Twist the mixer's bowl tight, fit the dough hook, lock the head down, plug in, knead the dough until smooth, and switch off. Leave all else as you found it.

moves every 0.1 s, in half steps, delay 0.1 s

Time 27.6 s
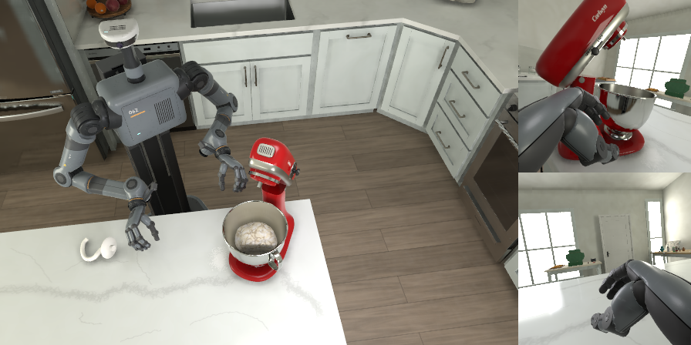C549 R398802433558557442458460418036t517521624i526573624m506573625r485574621e299801513 L466792485490560420412531535043t517483624i526424625m506424625r485423621e456802616

L496426415512478519500t500498500i500502500m500501500e510514319
L496426415512478519500t500503500i500499500e504492320
L498426416512478519500e496472327
L499430418511478518500e504450345
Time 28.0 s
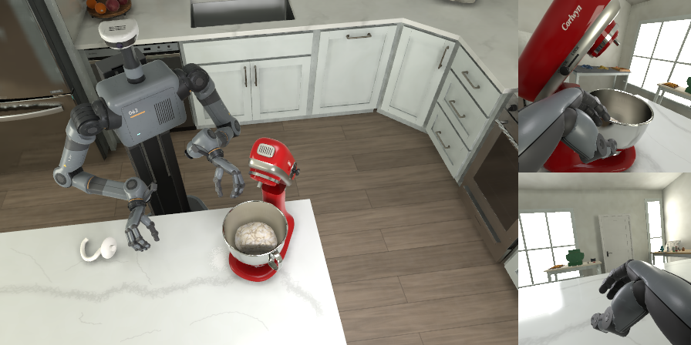C549 R398802433558557442458460419036t517521624i526573624m506573625r485574621e299801513 L465777466493565424404516522035t517478623i526427624m506426624r485424621e458805578

L498434423509480517500e526428370
L499444437508484514500e535426403
L502458457506488510500e526438434
L500476479e514466469
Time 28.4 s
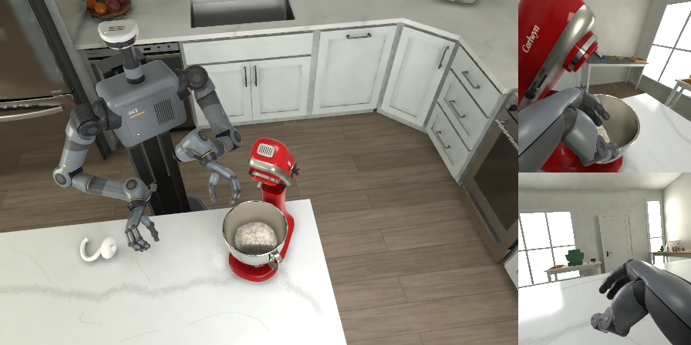C549 R398802433558557442458460419036t517521624i526573624m506573625r485574621e299801513 L465764450496570429400503509040t517482623i526425625m506425625r485424621e462792550

L500490496500498500500
hold
hold
L500532493
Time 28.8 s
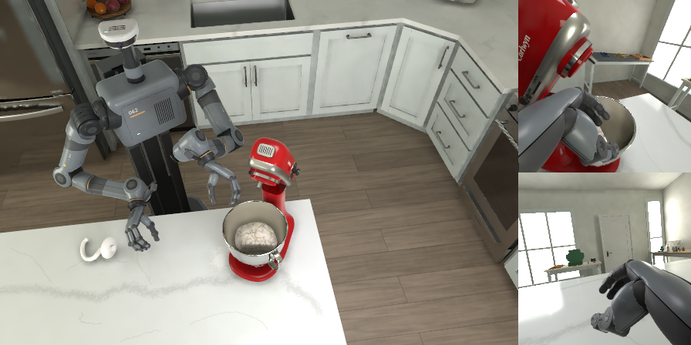C549 R398802433558557442458460418036t517521624i526573624m506573625r485574621e299800513 L465761447496571429400501506040t517482623i526425625m506425625r485424621e464787546

L497564485
L497582482
L497580482e496522528
L497566482e499514518
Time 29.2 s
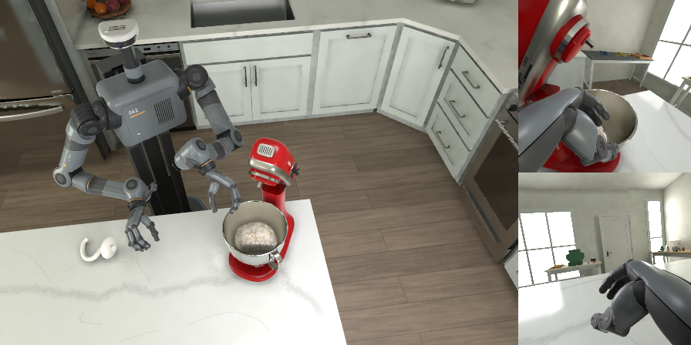C549 R398802433558557442458460418036t517521624i526573624m506573625r485574621e299800513 L465772445496571429400501506040t517482623i526425625m506425625r485424621e462791550

L498550480
L499540478
L499532481
L500518488
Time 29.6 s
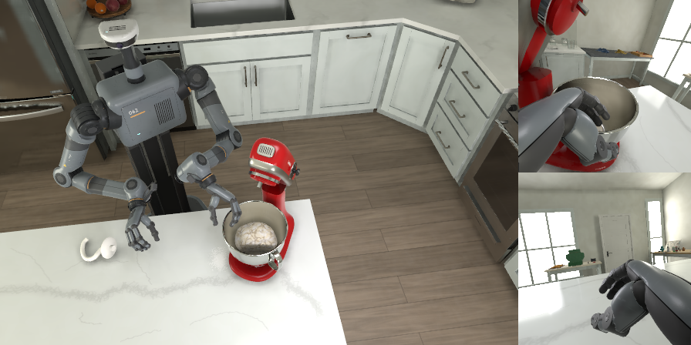C549 R398802433558557442458460418036t517521624i526573624m506573625r485574621e299801513 L464784440496571429400501506040t517482623i526425625m506425625r485424621e462794552

hold
L500500500
hold
Lt500497500i500502500m500503500r500503500
Lt500495500i500505500m500505500r500505500
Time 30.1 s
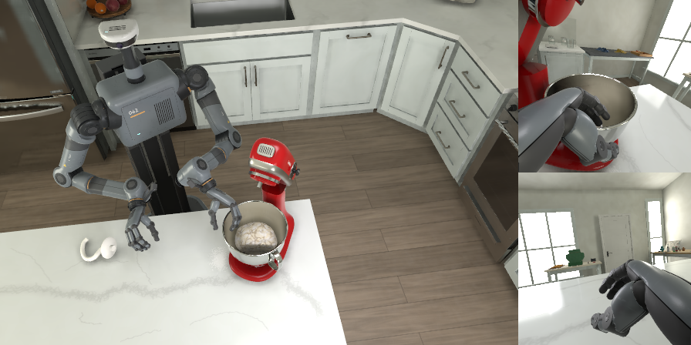C549 R398802433558557442458460418036t517521624i526573624m506573625r485574621e299801513 L464786439496571429400501506040t517482623i526425625m506425625r485424621e461794552

Lm500505500r500505500
Lt500496500i500505500m500505500r500505500
Lt500496500i500504500m500505500r500505500
Li500504500m500505500r500505500
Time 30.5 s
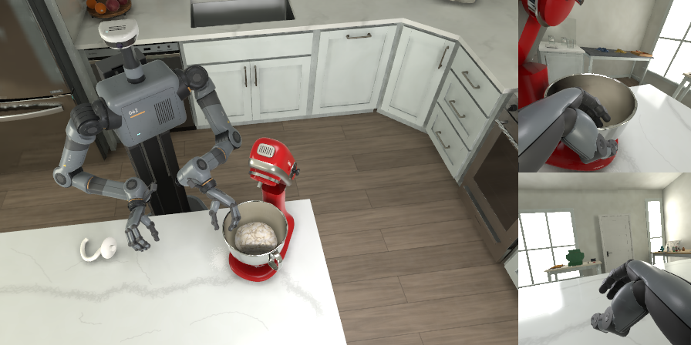C549 R398802433558557442458460418036t517521624i526573624m506573625r485574621e299801513 L464786439496571429400501506030t517477623i526430625m506431625r485430621e461794552

Lt500496500i500505500m500505500r500505500
Lt500496500i500504500m500505500r500505500
Lt500496500i500505500m500505500r500505500
Lt500496500i500505500m500505500r500499500
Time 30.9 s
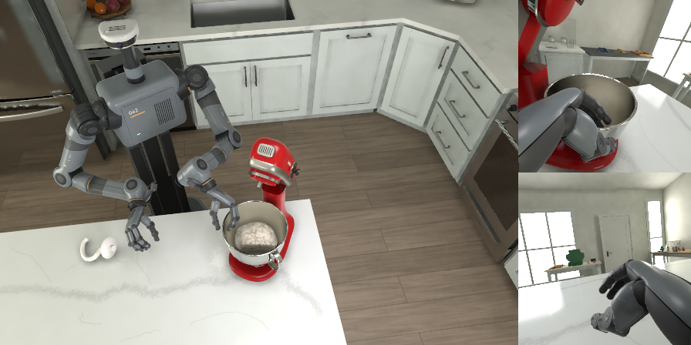C549 R398802433558557442458460418036t517521624i526573624m506573625r485574621e299801513 L464786439496571429400501506020t517473624i525435625m506437625r486436621e461794552

Lt500496500i500505500m500505500
Lt500496500i500505500m500505500
Lt500496500i500505500m500505500
Lt500496500i500505500m500500499
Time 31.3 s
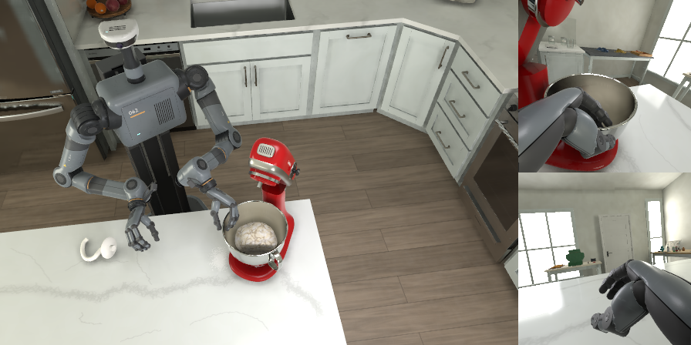C549 R398802433558557442458460418036t517521624i526573624m506573625r485574621e299801513 L464786439496571429400501506010t517468624i525441625m506442625r486435621e461794552

Lt499495500i500505500
Lt499496500i500505500m500499499
Lt500495500i500500499
Lt500495500i500500499
